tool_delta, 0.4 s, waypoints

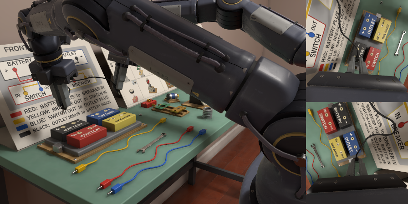R -115 250 962, -21 96 -17, -63 0 78, 11. L -244 251 786, 10 96 26, 93 -1 -36, 11. Base. Camera 374, 0 30 95, 100 0 0

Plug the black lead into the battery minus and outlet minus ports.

R513498506500525500489 L507500505501533500489
